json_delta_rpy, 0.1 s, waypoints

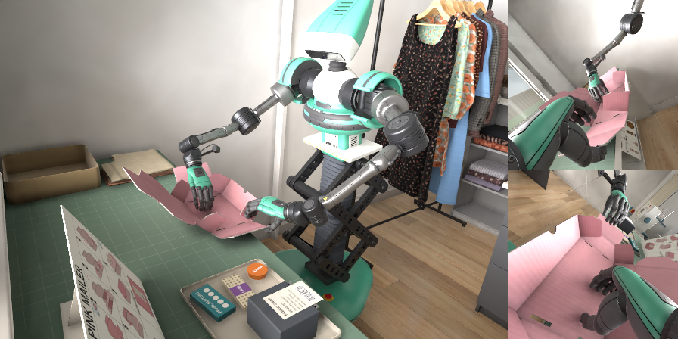R 583 -49 777, 1 1 -100, 6 100 1, 49, tips 15 16 124, 21 79 126, 4 80 125, -13 80 122, -27 82 109. L 526 230 830, 17 -50 -85, -25 81 -53, 50, tips 15 -14 124, 21 -79 125, 4 -79 125, -13 -80 122, -27 -82 109. Base. Camera 1115 1079 1440, -51 -77 -39, -84 54 3

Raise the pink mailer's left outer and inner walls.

{"right": {"position": {"x": -2.1, "y": -3.8, "z": -17.5}, "rotation": {"roll": -1.0, "pitch": 0.6, "yaw": -0.1}, "grip": 0.36, "thumb": {"thumb_x": 0.6, "thumb_y": 5.2, "thumb_z": 0.3}, "index": {"index_x": -0.5, "index_y": -4.4, "index_z": -0.4}, "middle": {"middle_x": -0.3, "middle_y": 2.0, "middle_z": 1.0}, "ring": {"ring_x": 0.0, "ring_y": -0.1, "ring_z": 0.0}, "little": {"little_x": 0.1, "little_y": 0.5, "little_z": -0.1}}, "left": {"position": {"x": 6.2, "y": -25.9, "z": 34.3}, "rotation": {"roll": 7.2, "pitch": 2.4, "yaw": -1.9}, "thumb": {"thumb_x": 0.1, "thumb_y": -1.3, "thumb_z": 1.0}, "index": {"index_x": -0.5, "index_y": -0.6, "index_z": 0.4}, "middle": {"middle_x": 0.0, "middle_y": -0.1, "middle_z": 0.0}, "ring": {"ring_x": 0.0, "ring_y": -0.3, "ring_z": 0.0}, "little": {"little_x": 0.1, "little_y": 0.2, "little_z": -0.2}}, "base": {"forward": -0.4, "left": -0.2, "turn_left": 0.0}}
